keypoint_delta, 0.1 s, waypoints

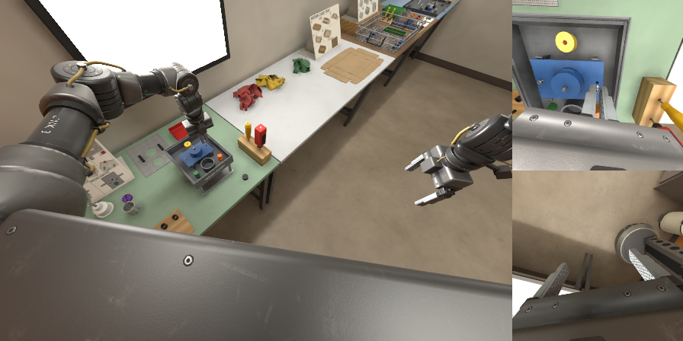R 488 469 233, 0 100 0, -21 0 -98, 110. L -240 601 529, 0 100 0, 83 0 56, 8. Base. Camera 1596, 0 86 52, 100 0 0

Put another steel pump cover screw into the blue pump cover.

R500499499498500501500500501 L499510498494500498506500506 B500500500
